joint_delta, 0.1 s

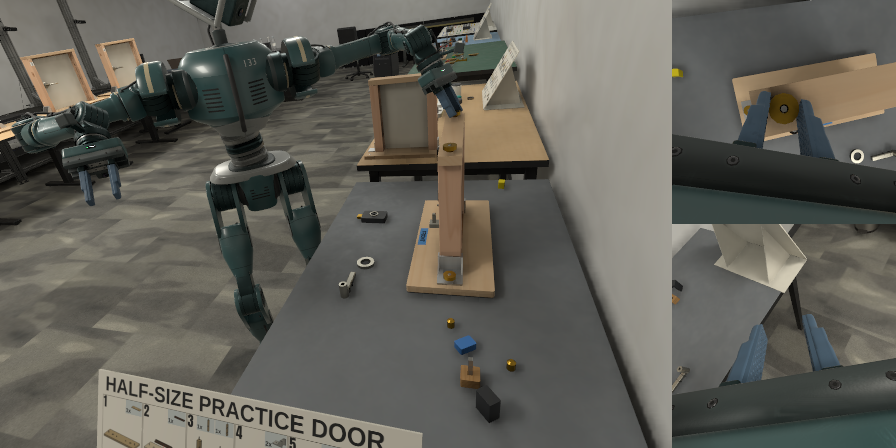R joints 66 76 -60 124 50 -59 50, 524 -309 1116, 81 7 -58, 9 -100 0, 38. L joints 69 104 -65 114 74 -71 49, 385 550 1083, 42 27 -87, 56 -83 1, 28. Torso joints 447. Base. Camera 1360 -28 1378, -86 18 -48, 28 95 -14

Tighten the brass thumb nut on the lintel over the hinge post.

R500499500501499499501500 L507541476451654595160492 B500500500
